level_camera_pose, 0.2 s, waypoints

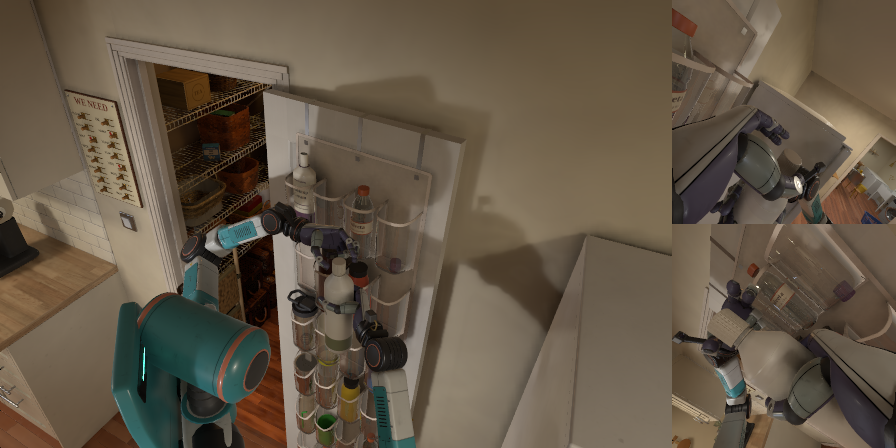R -1 757 834, -90 0 44, 44 0 90, 42, tips 15 16 121, 20 80 123, 1 65 123, -13 71 119, -28 97 101. L 23 652 828, 31 23 -92, -95 17 -28, 54, tips 15 -13 122, 24 -82 123, 6 -82 123, -8 -31 78, -18 -32 70. Camera 2395, 1 55 83, 100 -2 0
R500689459410500544544500590042t500500500i500500500m500500500r500500500l500500500 L506663457531523408405517472054t500500500i500500500m500500500r500500500l500500500

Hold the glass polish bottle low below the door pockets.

R500695455406500535535500594027t499531492i500485499m503479491r500498500 L507667455521537410404526488054i500501500m500501500r500500499l500500501
